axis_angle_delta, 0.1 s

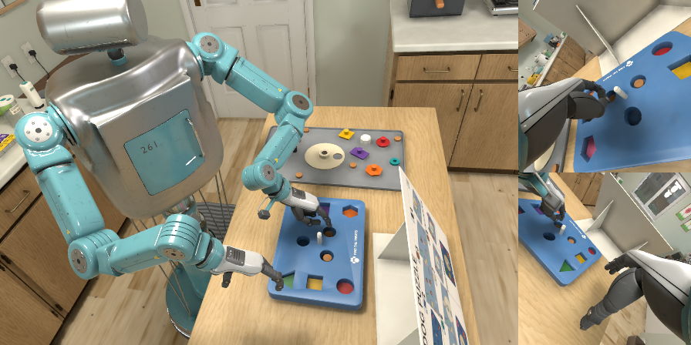R 542 -74 162, 0 0 -100, 70 71 0, 96, tips 15 -12 123, 21 106 124, 4 106 125. L 465 179 64, 0 0 -100, -62 -78 0, 0, tips 33 -78 95, 28 -110 122, 5 -40 64. Base. Camera 931 -263 883, -60 41 -68, 66 74 -14

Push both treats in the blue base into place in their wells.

right thumb: 0.0 0.0 0.0
left position: -0.1 -0.1 -2.5; rotation: -0.46 -0.87 -0.16 0.1; thumb: 0.0 0.0 0.0; index: 0.0 0.0 0.0; middle: 0.0 0.1 0.0
base: 0.0 0.0 0.0
